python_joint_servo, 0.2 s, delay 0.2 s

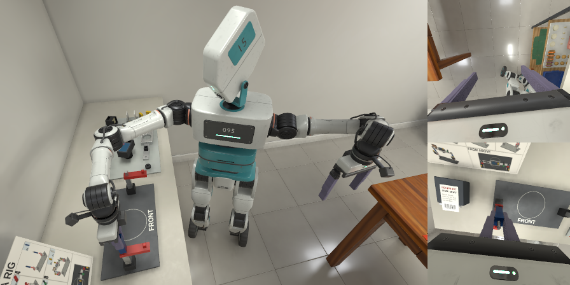R joints 93 41 -82 71 -93 100 -84, 566 -309 215, 1 -2 -100, -92 -39 0, 22. L joints 168 79 -136 112 -66 115 -119, 316 415 348, 0 0 -100, 48 -88 0, 128. Torso joints 400. Base. Camera 862 27 989, -74 -9 -67, -16 99 4
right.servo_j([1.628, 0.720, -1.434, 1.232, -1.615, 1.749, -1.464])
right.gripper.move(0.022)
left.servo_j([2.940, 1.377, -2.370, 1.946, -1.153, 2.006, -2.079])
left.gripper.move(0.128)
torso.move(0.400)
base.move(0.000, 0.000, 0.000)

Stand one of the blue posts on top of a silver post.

right.servo_j([1.620, 0.722, -1.436, 1.235, -1.618, 1.741, -1.463])
right.gripper.move(0.038)
left.servo_j([2.940, 1.376, -2.370, 1.946, -1.153, 2.005, -2.079])
